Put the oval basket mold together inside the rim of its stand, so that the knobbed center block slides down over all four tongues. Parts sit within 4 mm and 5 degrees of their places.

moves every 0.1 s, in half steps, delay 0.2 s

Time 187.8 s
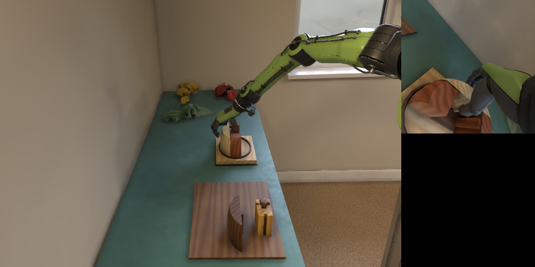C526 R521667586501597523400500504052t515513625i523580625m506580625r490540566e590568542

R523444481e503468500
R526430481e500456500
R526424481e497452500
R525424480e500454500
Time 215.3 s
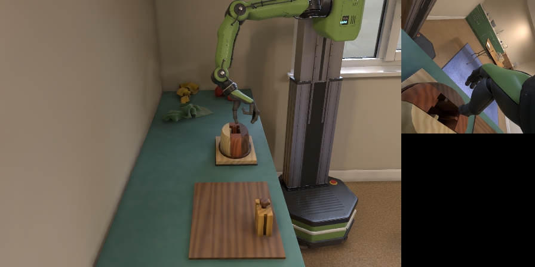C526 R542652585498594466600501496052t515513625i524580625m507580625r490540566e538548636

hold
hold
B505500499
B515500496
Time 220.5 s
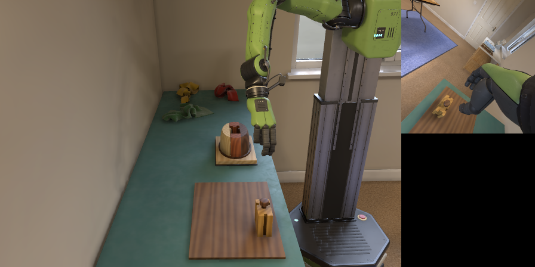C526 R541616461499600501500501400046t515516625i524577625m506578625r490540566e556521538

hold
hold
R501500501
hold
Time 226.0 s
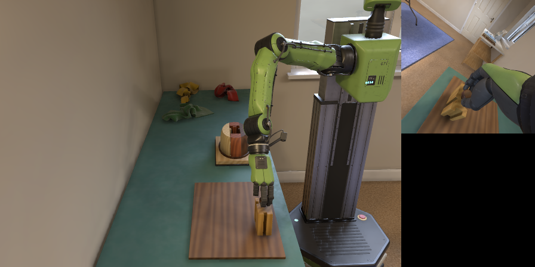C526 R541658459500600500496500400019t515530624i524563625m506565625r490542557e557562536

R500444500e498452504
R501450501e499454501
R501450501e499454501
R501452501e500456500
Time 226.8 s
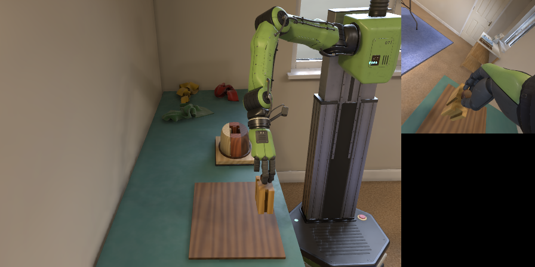C526 R541637459501600499496499400019t515530624i524563625m506565625r490542556e557541537

R501452501e500456500
R501456501e500456500
R501464501e502458496
R501476501e502470496
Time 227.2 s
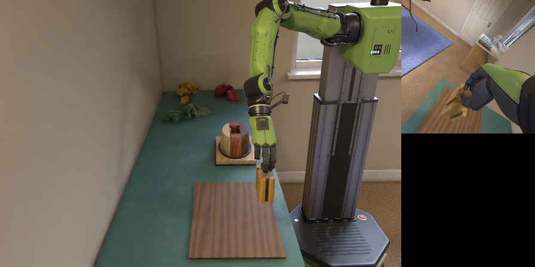C526 R541627459501600499496499400019t515530624i524563625m506565625r490542556e557531537

R501488501
hold
hold
hold
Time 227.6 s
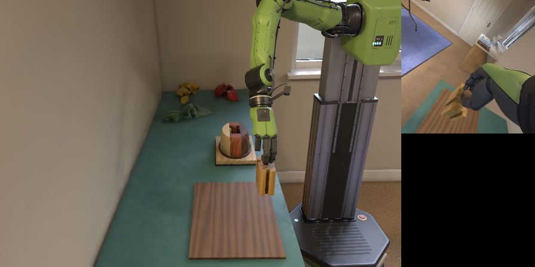C526 R541623459500600500496500400019t515530624i524563625m506565625r490542556e557528536

hold
hold
B495500498
B485500495
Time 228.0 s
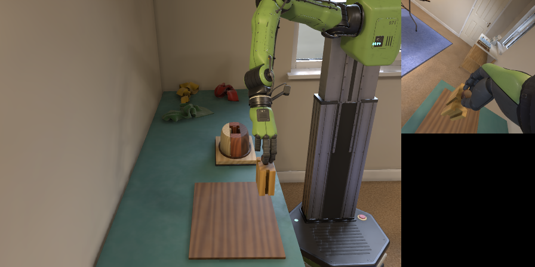C526 R541623459500600500496500400019t515530624i524563625m506565625r490542556e557528536

B474500491
B464500488
B455501484
R501496504 B448501482
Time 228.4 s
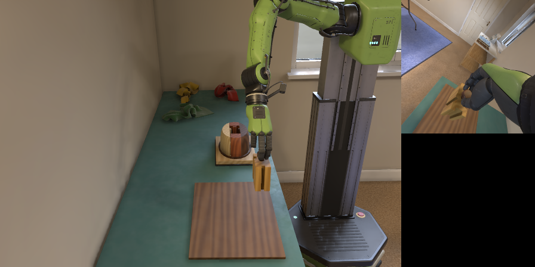C526 R538623471500600500494500400019t515530624i524563625m506565625r490542556e555528549

B442501481
B436501480
B433501477
R500496506 B432501476
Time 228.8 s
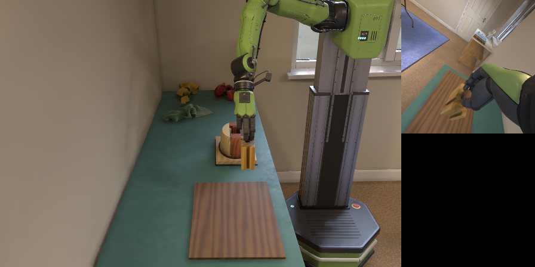C526 R531623504500600500488500401019t515530624i524563625m506565625r490542556e553528580

B433502476
B435502477
B439501481
B445501484
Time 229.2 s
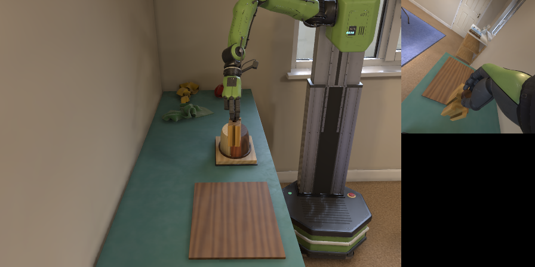C526 R525623544500600500480500402019t515530624i524563625m506565625r490542556e552528618

R504498493 B452501484
R503500494 B460501486
B470500490
B481500494
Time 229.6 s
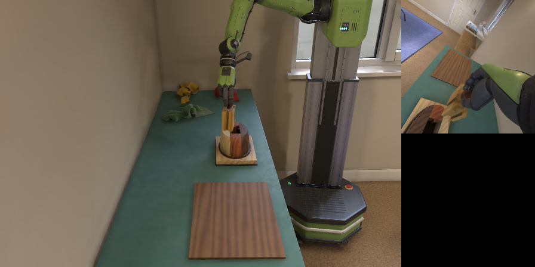C526 R523623572500600500476500403019t515530624i524563625m506565625r490542556e554528644

B491500497
hold
hold
hold
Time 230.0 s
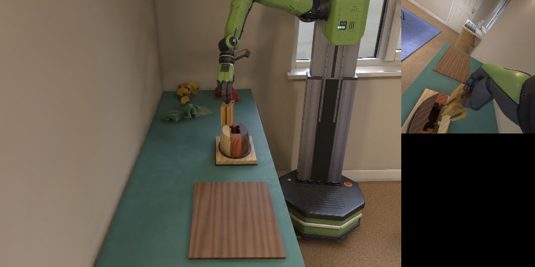C526 R523623579500600500475500403019t515530624i524563625m506565625r490542556e555528651

hold
hold
hold
hold
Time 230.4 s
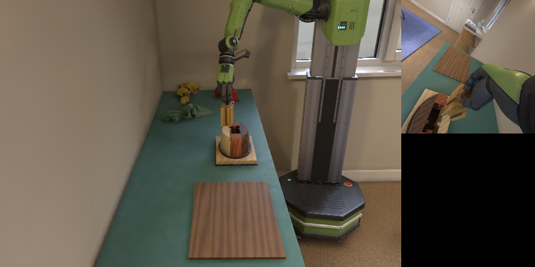C526 R523623579500600500475500403019t515530624i524563625m506565625r490542556e555528650

R510504510500494500500
R520510522500488500500
R530516532499482501500
R536518535499478501500
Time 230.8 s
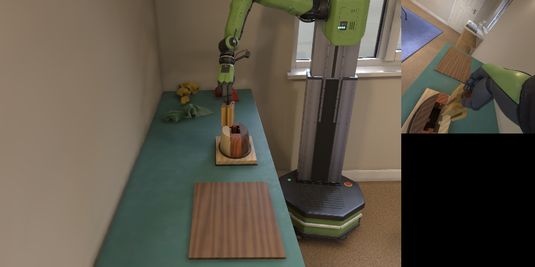C526 R525624580500600500479500402019t515530624i524563625m506565625r490542556e554528653

R532516528500480500500
R523512519500486500500t502514496i499493498r500501500
R512506510500492500500
hold
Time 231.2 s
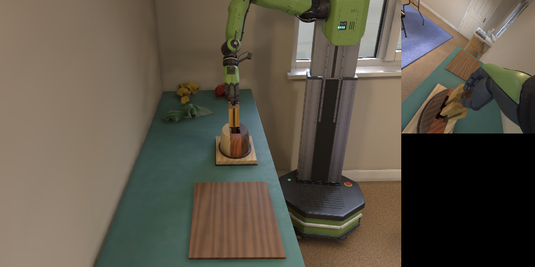C526 R531628586499600499493499400019t515530624i524563625m506565625r490542556e551530660

R501498501
hold
R501500499
R501508499e500510500
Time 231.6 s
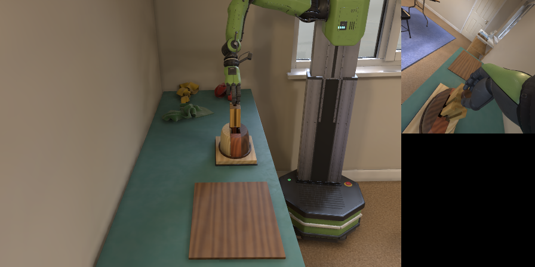C526 R532628587500600499494499400019t516530624i524563625m506565625r490543556e551530661

R500522500e499524501
R500532500e500534503
R500528500e500530500
Re500514500
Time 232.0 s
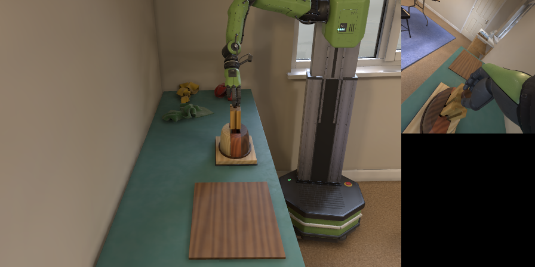C526 R532633587500600499494499400019t516530624i524563625m506565625r490543556e551534661

R501500499
hold
hold
hold
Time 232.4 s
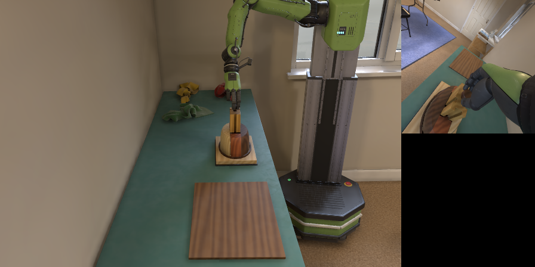C526 R532634587499600499494499400019t516530624i524563625m506565625r490543556e551536660

hold
hold
hold
hold
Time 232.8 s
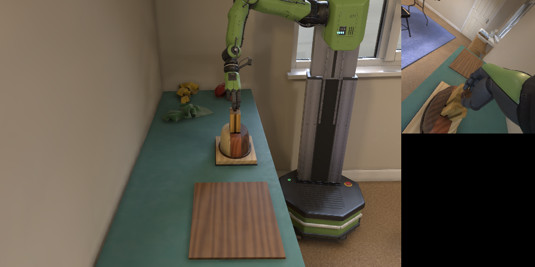C526 R532634587499600499494499400019t516530624i524563625m506565625r490543556e551536660

R500500500
R500504500e500506503
R500506500e500510503
R501506499e500510500
R501506499e500508500
R501506499e500510500
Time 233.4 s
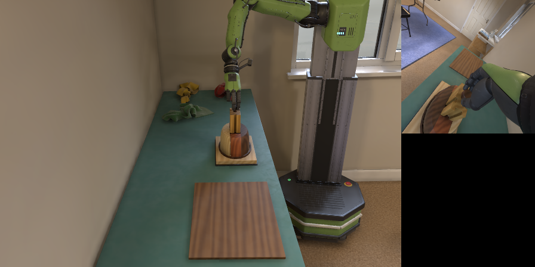C526 R532635587500600499494499400019t516530624i524563625m506565625r490543556e551537661

R500506500e500508500
R500506500e500508500
Re500506500
R500502500
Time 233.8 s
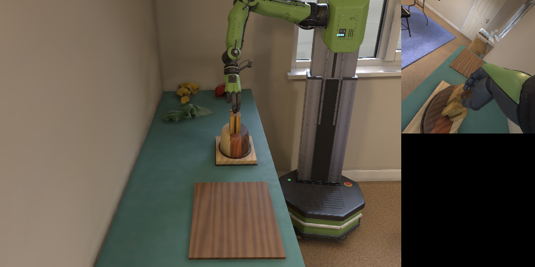C526 R532637587500600499494499400019t516530624i524563625m506565625r490543556e551539660

hold
hold
hold
R501504499e500508503
R501518499e500520503
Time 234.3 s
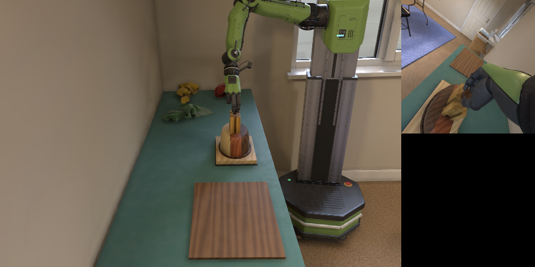C526 R532638587499600499494499400019t516530624i524563625m506565625r490543556e551539660

R501534499e500536500
R500546500e500542497
R500554500e502546496
R501554499e502546496
